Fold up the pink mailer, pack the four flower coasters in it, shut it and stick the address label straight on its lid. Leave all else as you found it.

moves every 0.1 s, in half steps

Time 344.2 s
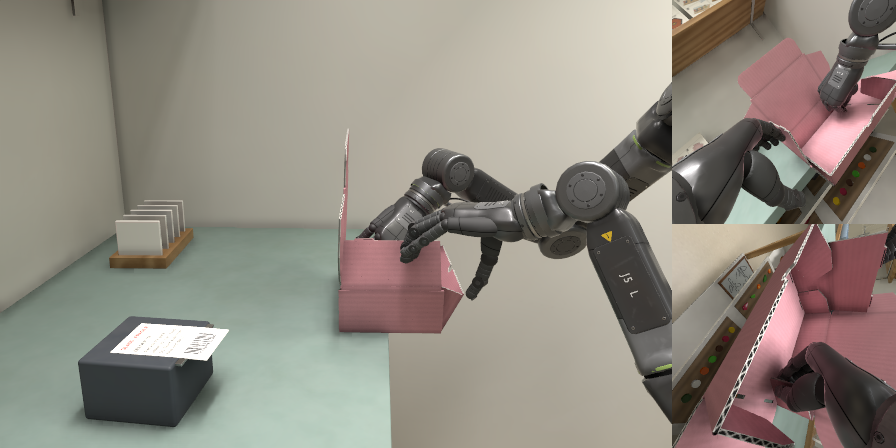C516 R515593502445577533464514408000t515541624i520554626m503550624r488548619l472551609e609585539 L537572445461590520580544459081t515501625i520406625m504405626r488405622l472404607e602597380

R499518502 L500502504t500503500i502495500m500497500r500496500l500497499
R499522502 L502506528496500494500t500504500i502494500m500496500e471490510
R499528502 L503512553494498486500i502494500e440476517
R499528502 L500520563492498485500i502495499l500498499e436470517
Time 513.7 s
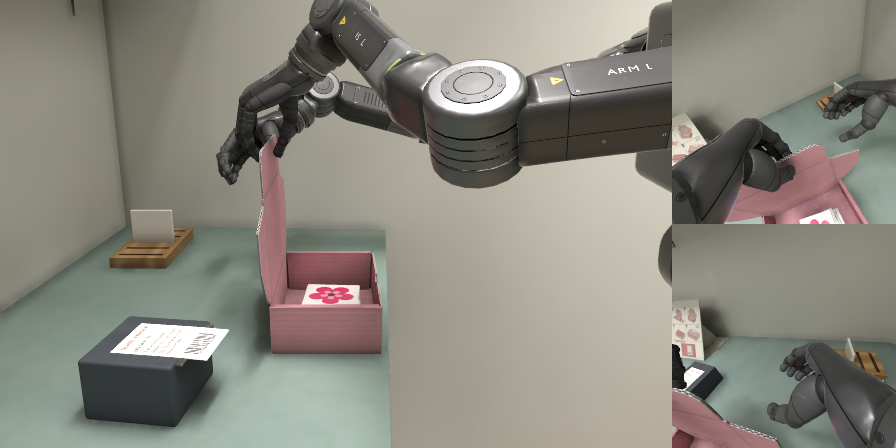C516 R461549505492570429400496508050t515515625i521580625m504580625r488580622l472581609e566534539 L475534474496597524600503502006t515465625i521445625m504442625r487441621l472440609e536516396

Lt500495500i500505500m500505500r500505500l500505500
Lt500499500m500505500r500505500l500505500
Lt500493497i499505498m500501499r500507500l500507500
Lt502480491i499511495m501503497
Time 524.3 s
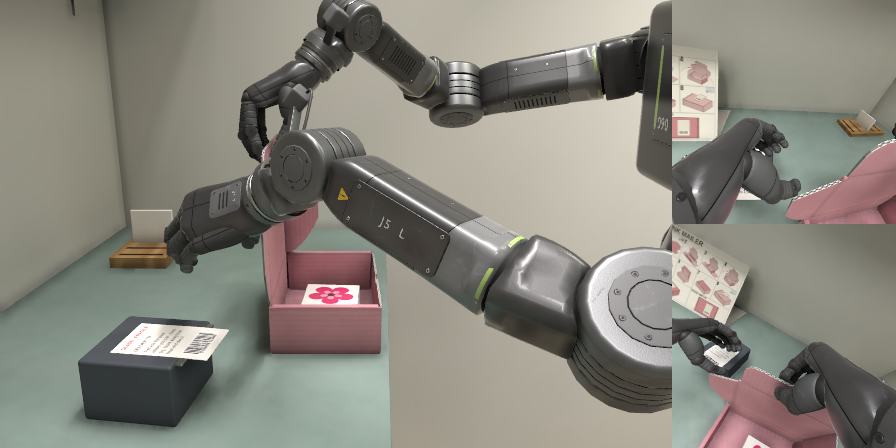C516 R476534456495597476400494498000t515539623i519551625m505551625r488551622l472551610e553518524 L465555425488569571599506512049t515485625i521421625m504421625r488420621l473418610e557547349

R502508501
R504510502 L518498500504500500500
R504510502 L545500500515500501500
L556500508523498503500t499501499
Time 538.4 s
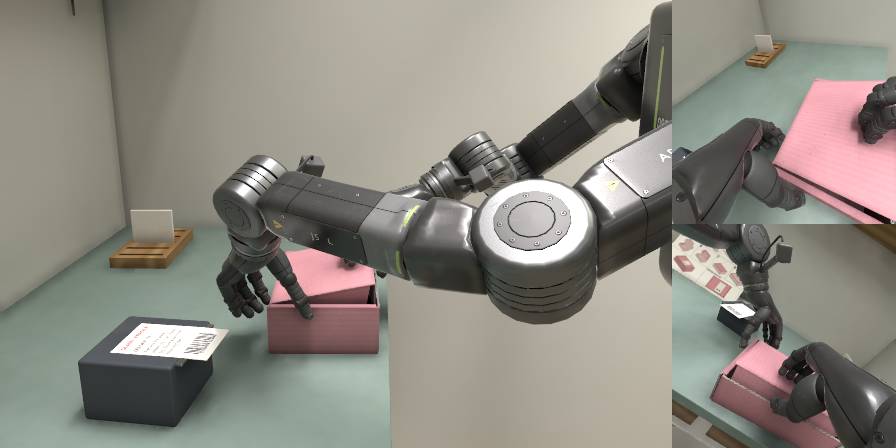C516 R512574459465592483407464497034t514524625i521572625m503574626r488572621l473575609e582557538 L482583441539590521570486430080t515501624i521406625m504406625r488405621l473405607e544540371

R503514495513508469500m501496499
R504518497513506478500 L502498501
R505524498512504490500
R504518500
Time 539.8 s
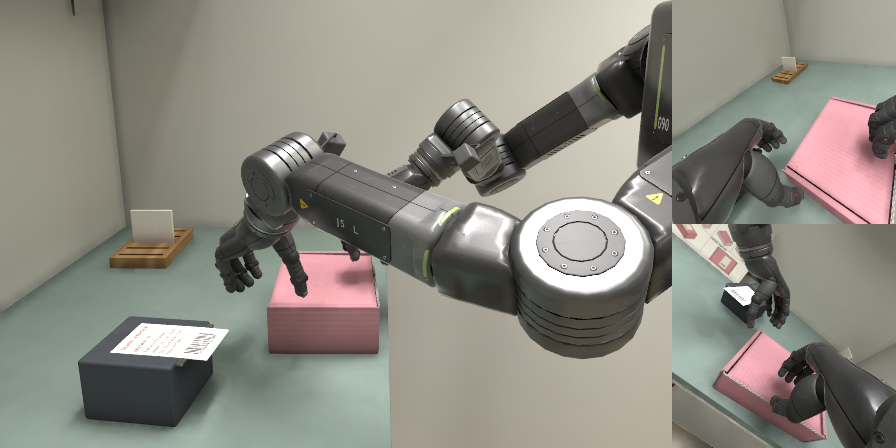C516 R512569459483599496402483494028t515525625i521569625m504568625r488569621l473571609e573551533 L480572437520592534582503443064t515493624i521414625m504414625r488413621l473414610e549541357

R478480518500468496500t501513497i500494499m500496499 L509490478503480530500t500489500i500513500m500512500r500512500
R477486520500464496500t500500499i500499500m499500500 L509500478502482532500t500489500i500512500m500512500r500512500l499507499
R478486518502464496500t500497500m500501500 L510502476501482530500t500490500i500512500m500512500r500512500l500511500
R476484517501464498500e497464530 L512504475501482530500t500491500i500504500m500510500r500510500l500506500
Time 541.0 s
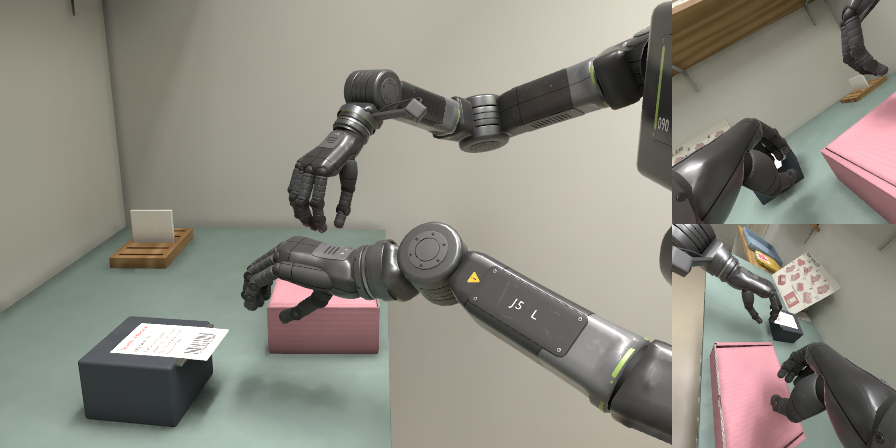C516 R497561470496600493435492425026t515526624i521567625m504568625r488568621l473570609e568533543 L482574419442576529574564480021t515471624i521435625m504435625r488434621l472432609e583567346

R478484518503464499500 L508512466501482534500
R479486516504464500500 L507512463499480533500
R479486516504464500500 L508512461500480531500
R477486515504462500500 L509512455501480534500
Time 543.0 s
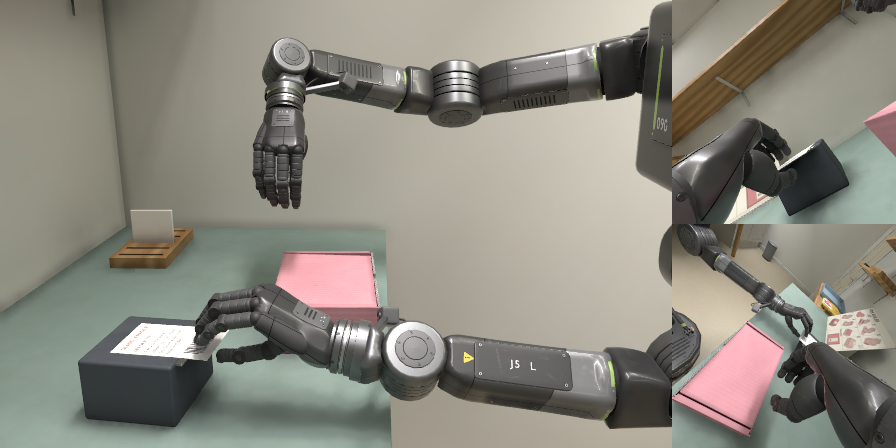C516 R483554479500600500500500400026t515526624i521567625m504568625r488568621l473570609e552518523 L466580408413547512547588494020t515471624i521435626m504435625r488435621l472433609e596582391

L482496500t500495500i500506500m500505500r500505500l500505500e478494500
Li500506500l500505500e495500493
L505500498t500495500i500506500m500505500r500505500l500505500
Lt500496500i500506500m500505500r500505500l500505500
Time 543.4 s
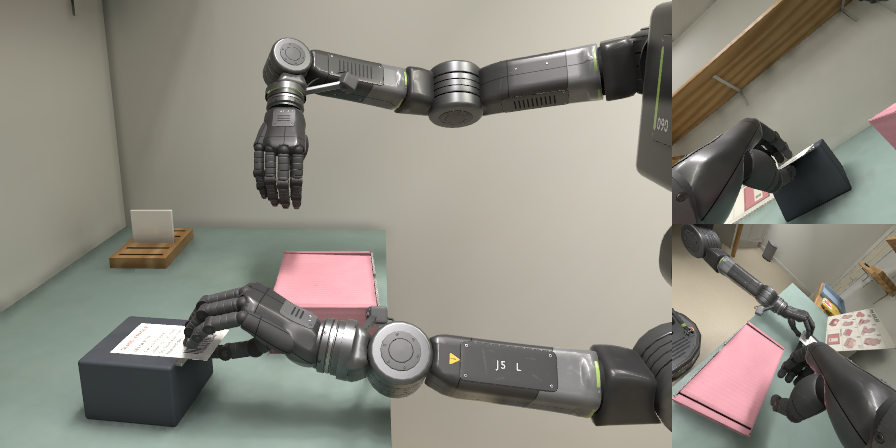C516 R483554479500600500500500400026t515526624i521567625m504568625r488568621l473570609e552518523 L463579408413547512547588494011t515466624i521441626m504440625r488440621l473438609e594582391

L505498498t500495500i500506500m500505500r500505500l500505500
Lt500495500i500506499m500505500r500505500l500505500
L504498500t500495500i500502499m500505500r500505500l500505500
L505496498t500499500i500504499m500501500r500505500l500505500
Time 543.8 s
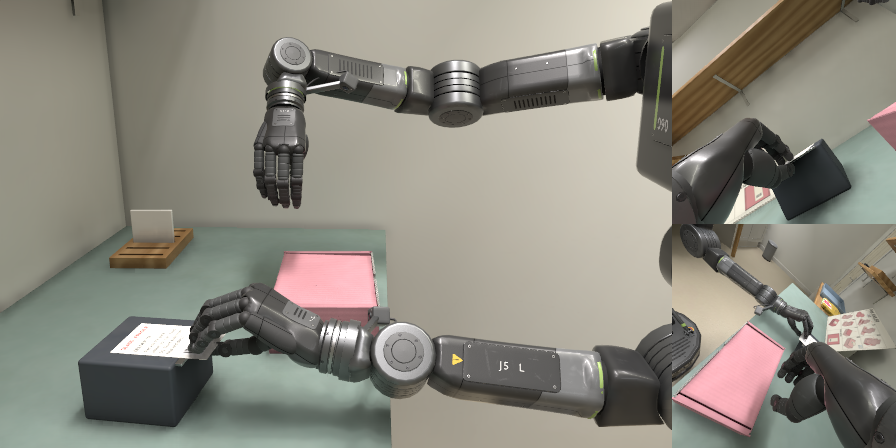C516 R483554479500600500500500400026t515526624i521567625m504568625r488568621l473570609e552518523 L464579408412547512547588494001t515462625i521446626m504445626r488446622l472444609e594582391

L510494498t500495498i500506498m500501499r500506500l500506500
L517488497t501491496i499508497m501502498r500503499
L527484495t501488495i499508497
L536480495r501503498
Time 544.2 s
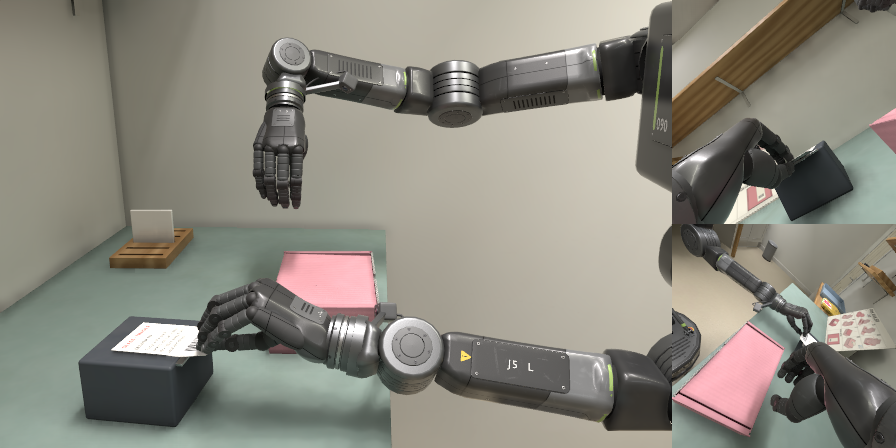C516 R483554479500600500500500400026t515526624i521567625m504568625r488568621l473570609e552518523 L466578407413547512547588494000t515460624i521448625m504446625r487449622l472450609e597583388

L540478495m500502499r500502499
L538478494t501491497m500503499r500501500
L541474493i499507498
L546468493
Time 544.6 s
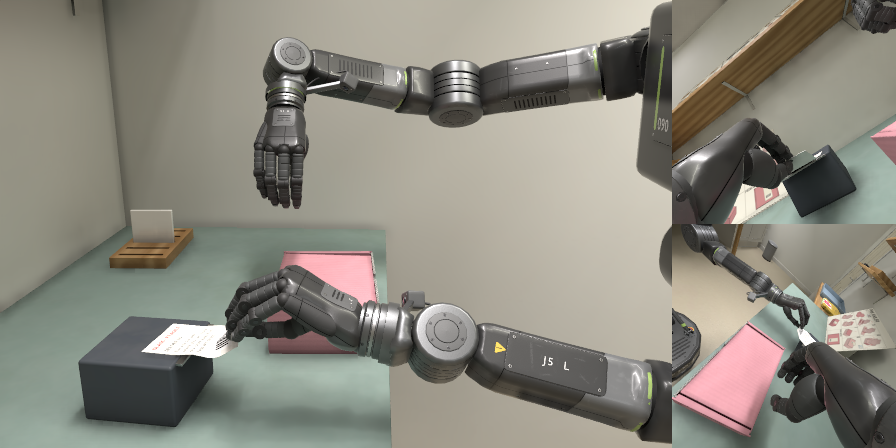C516 R483554479500600500500500400026t515526624i521567625m504568625r488568621l473570609e552518523 L476573406413547512547588494000t515458623i521448626m504446625r487451621l472450609e604584380

L550464493
L551460492
L553458492
L547462494
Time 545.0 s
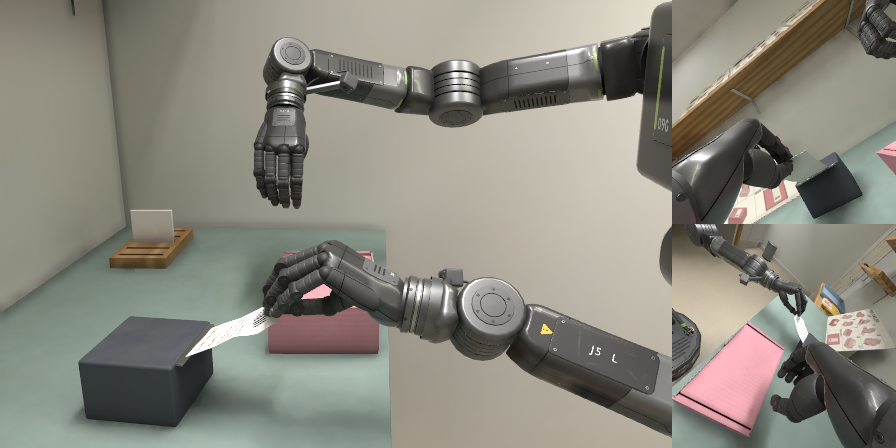C516 R483554479500600500500500400026t515526624i521567625m504568625r488568621l473570609e552518523 L487565405413547512547588494000t515459623i520448626m504446625r487451621l472450609e611583371

L531476495
hold
hold
hold
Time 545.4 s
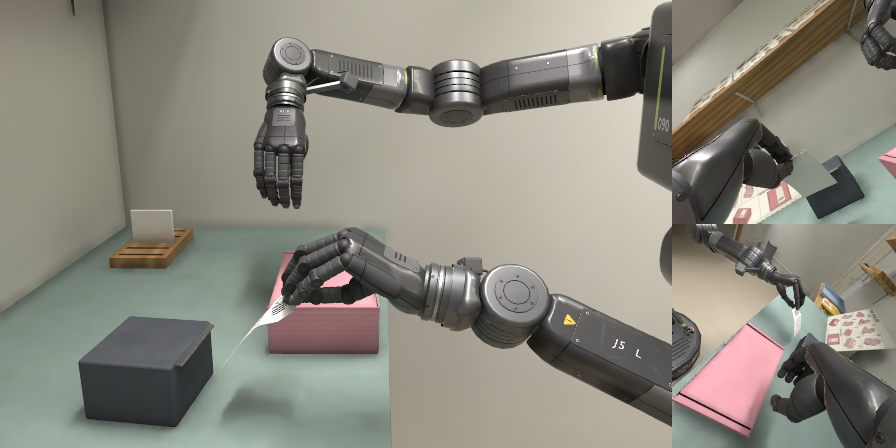C516 R483554479500600500500500400026t515526624i521567625m504568625r488568621l473570609e552518523 L491562404413547512547588494000t515459623i520448626m504446625r487451621l472450609e613583368

hold
Le495496487
Lt502492498i500507497m500504498r500501500e489492468
Le484488456
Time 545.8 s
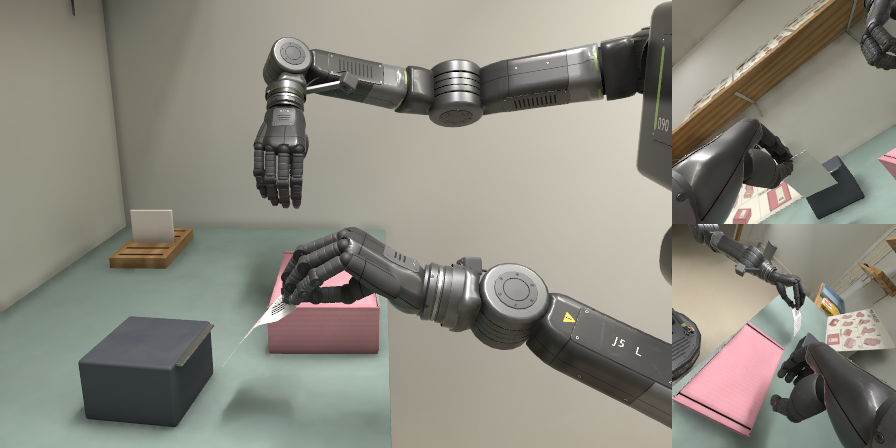C516 R483554479500600500500500400026t515526624i521567625m504568625r488568621l473570609e552518523 L491562404413547512547588494000t515459623i521448626m504446625r487451621l472450609e613582365

Le480484450
Le475480446
Le473476442
Le466470441
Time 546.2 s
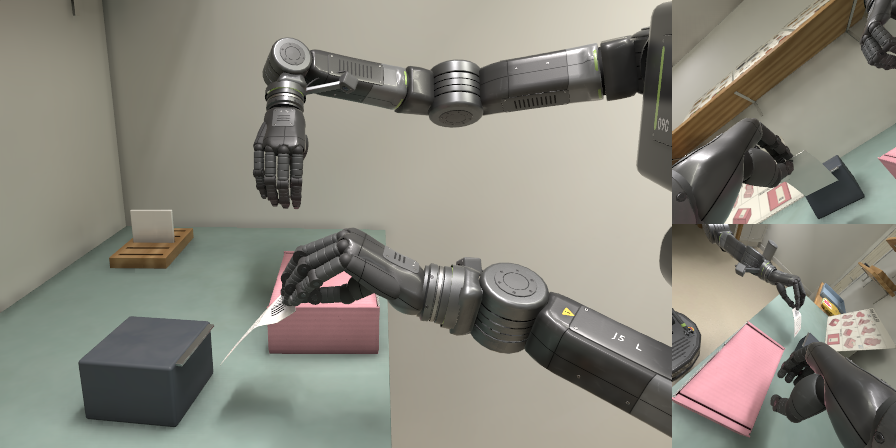C516 R483554479500600500500500400026t515526624i521567625m504568625r488568621l473570609e552518523 L490562404413547512547588494000t515459624i521448626m504447625r487451621l472450609e608578353

L502496501e464466442
Le459462442
Le457458443
Le456456449
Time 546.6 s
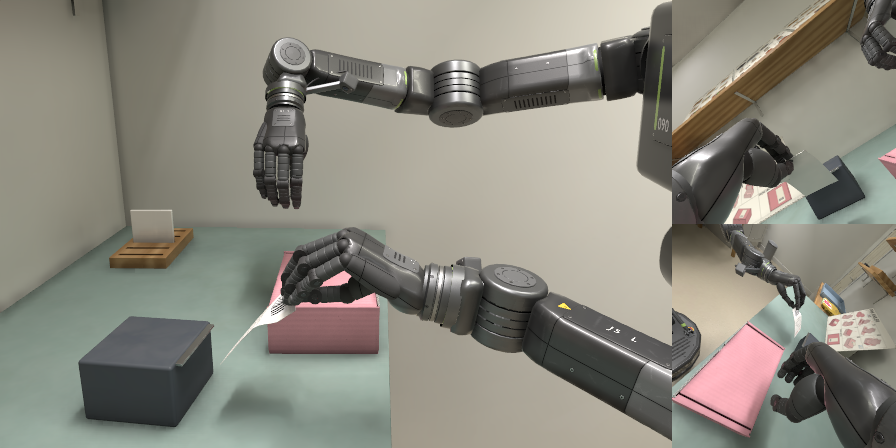C516 R483554479500600500500500400026t515526624i521567625m504568625r488568621l473570609e552518523 L490562404412547512546588494000t515459624i521448626m504447625r487451621l472450609e599570341

Le455452456
Le455452460
Le454452466
Le454452471
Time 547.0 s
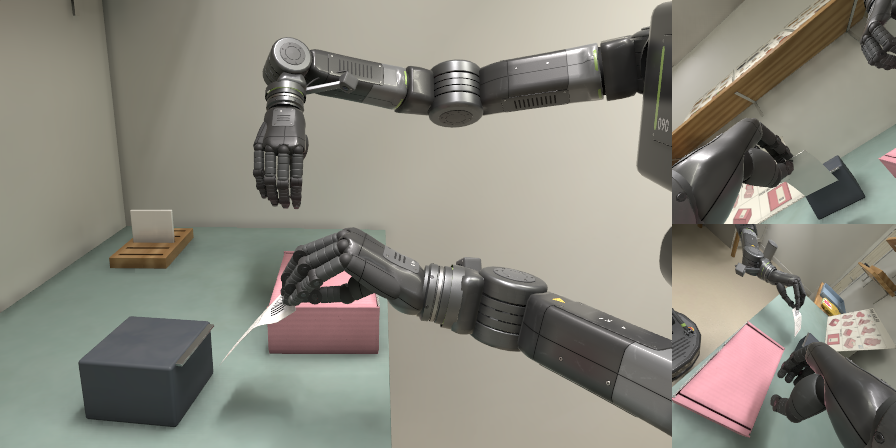C516 R483554479500600500500500400026t515526624i521567625m504568625r488568621l473570609e552518523 L490562404412547512546588494000t515459624i521448626m504447625r487451621l472450609e590560332

Le456450476
Le459452480
Le459454484
Le461456490
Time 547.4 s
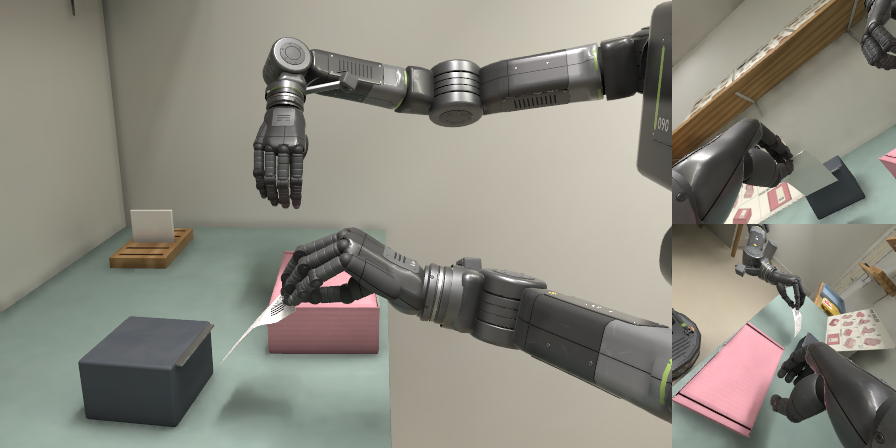C516 R483554479500600500500500400026t515526624i521567625m504568625r488568621l473570609e552518523 L490562404412547512546588494000t515459624i521448626m504447625r487451621l472450609e581550327

L511484528499496502500
L524464565497492505500
L529458595497490505500
L524462601499490502500e458550591
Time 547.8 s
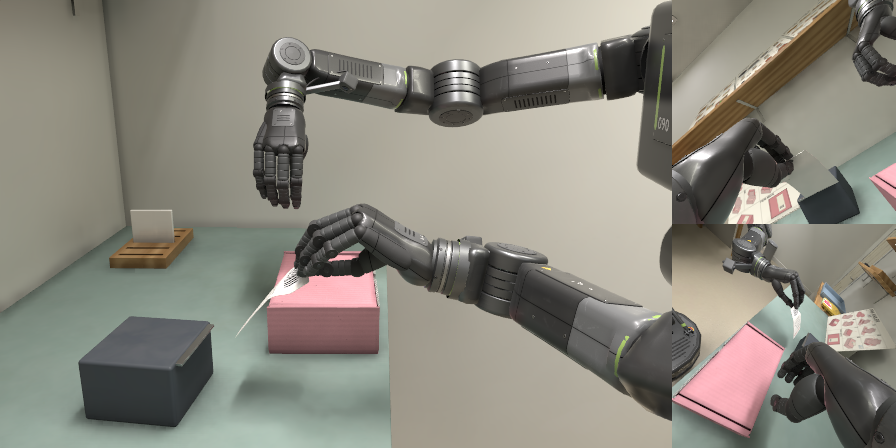C516 R483554479500600500500500400026t515526624i521567625m504568625r488568621l473570609e552518523 L493558413411545508545589495000t515459624i521448626m504447625r487451621l472450609e574553336

L517474606502490501500t502493497m500505497r500501500e456546603
L511486608503490499500e463544616
L506494606504490497500e472538620
L505498607505490498500e479530624
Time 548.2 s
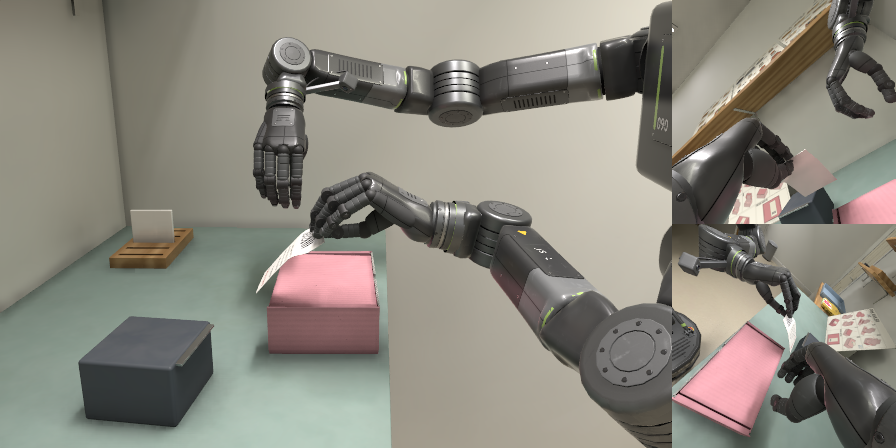C516 R483554479500600500500500400026t515526624i521567625m504568625r488568621l473570609e552518523 L496553438411545501545589500000t515459624i521448626m504448624r487452621l472450609e566563360

L507498608505492498500e479516624
L506496606503492499500e480500617
L508488606503490499500e487494623
L512480602502490501500e495490620
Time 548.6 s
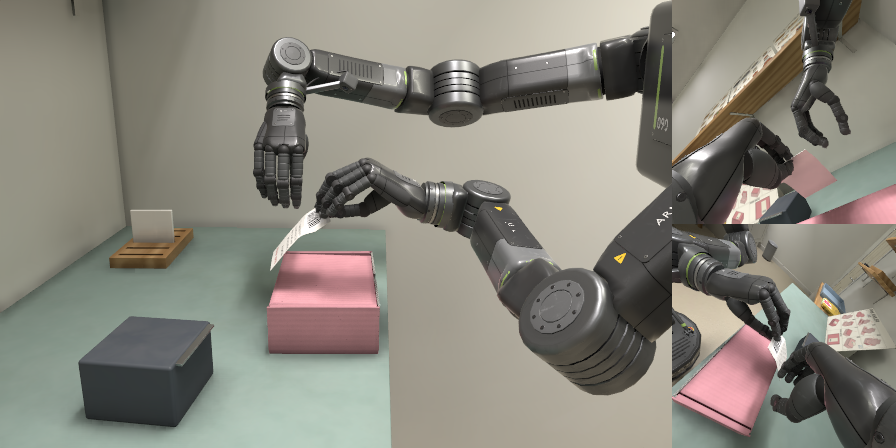C516 R483554479500600500500500400026t515526624i521567625m504568625r488568621l473570609e552518523 L496553459411546496546589505000t515459624i521448626m504448624r487452621l472450609e562564387

L510482570502494501500
L505490527
hold
L503498495
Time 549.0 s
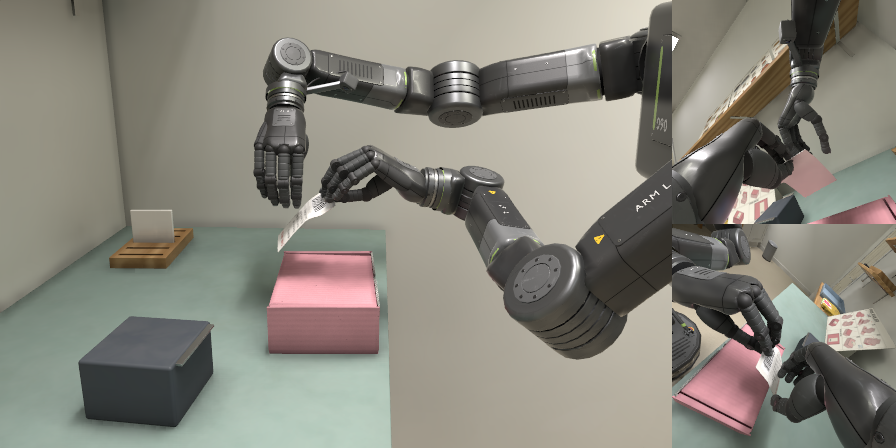C516 R483554479500600500500500400026t515526624i521567625m504568625r488568621l473570609e552518523 L498551471411546493545589508000t515459624i521448626m504448624r487452621l472450609e562563398

hold
L507508499497504501500
L514520498493510501500
L521528494491512500500
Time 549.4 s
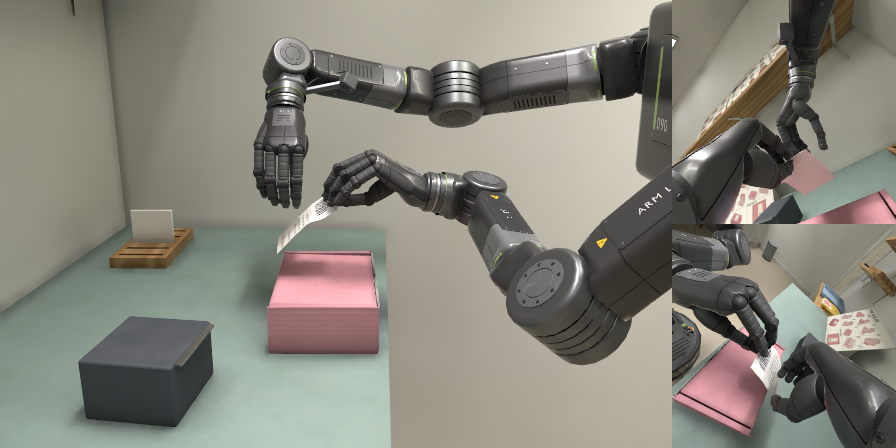C516 R483554479500600500500500400026t515526624i521567625m504568625r488568621l473570609e552518523 L499553471411545495545589504000t515459624i521448626m504448624r487452621l472450609e562564396

L520528492491512500500
L514520494
L508508497498504499500
hold
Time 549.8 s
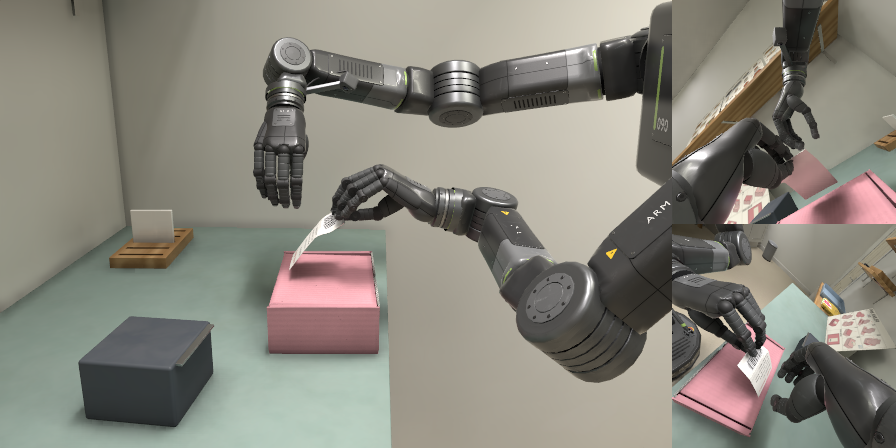C516 R483554479500600500500500400026t515526624i521567625m504568625r488568621l473570609e552518523 L502557470411546499546589498000t515459624i521448626m504448624r487452621l472450609e563566391

hold
hold
hold
hold
L500496496
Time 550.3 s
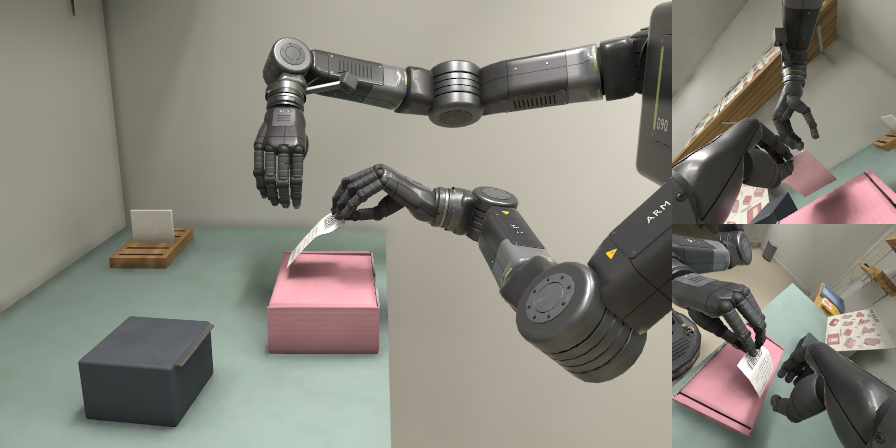C516 R483554479500600500500500400026t515526624i521567625m504568625r488568621l473570609e552518523 L502557471411546499546589498000t515459624i521448626m504448624r487452621l472450609e563565391

hold
hold
hold
L503510499
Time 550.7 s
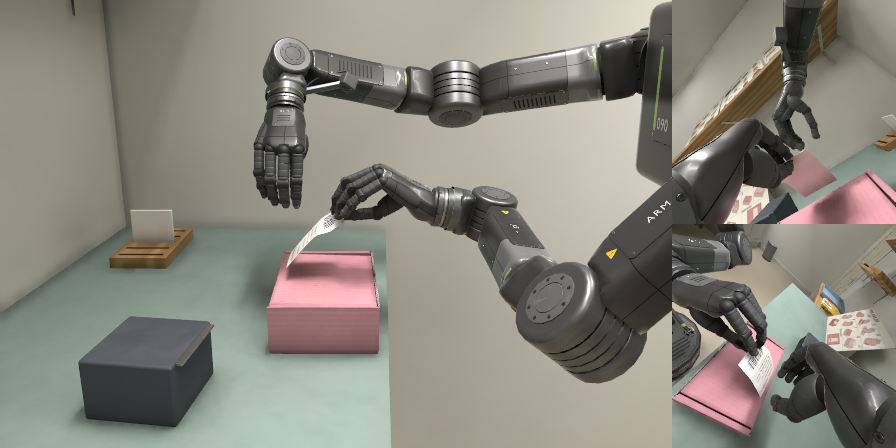C516 R483554479500600500500500400026t515526624i521567625m504568625r488568621l473570609e552518523 L501557470411546499546589498000t515459624i521448626m504448624r487452621l472450609e563565391

L504524497
L510530498
R502500496 L514530498e508506502
R506506492 L521532499500498500500e510506503
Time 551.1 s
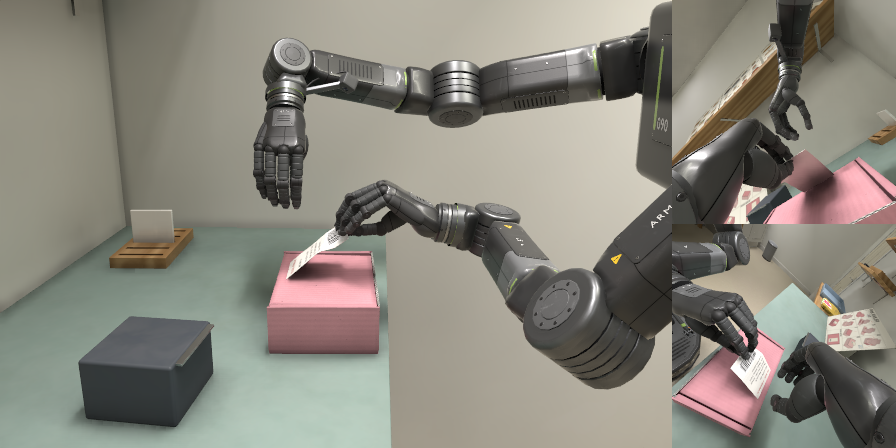C516 R483554479500600500500500400026t515526624i521567625m504568625r488568621l473570609e552518523 L504564470411546499546589498000t515459624i521448626m504448624r487452621l472450609e565567391

R509516487 L525532499
R511522483 L523532498
R511524481 L521534499
R511524481 L517536497
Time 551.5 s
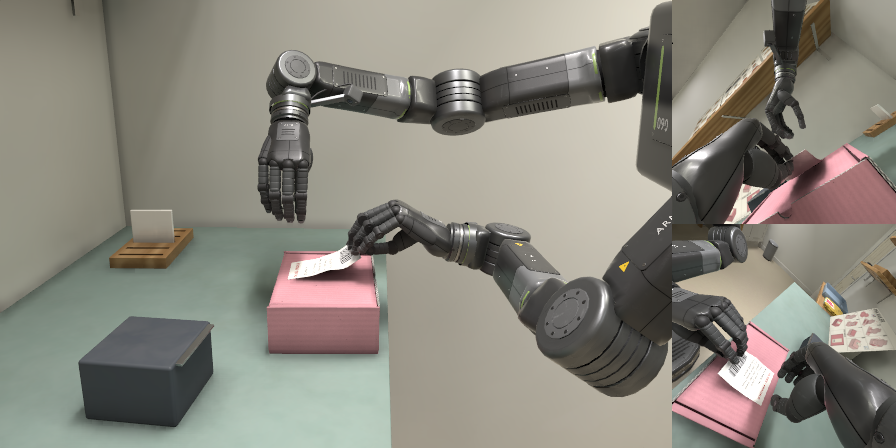C516 R485559475500600500500500400026t515526624i521567625m504568625r488568621l473570609e553521523 L508572470411546498546589498000t515459624i521448626m504448624r487452621l472450609e569569391

R511522483 L513534497
R511524481 L507522499
R511522481e505512503 L503506499
R511524481500498500500e504510502 Lm500503498r501502499
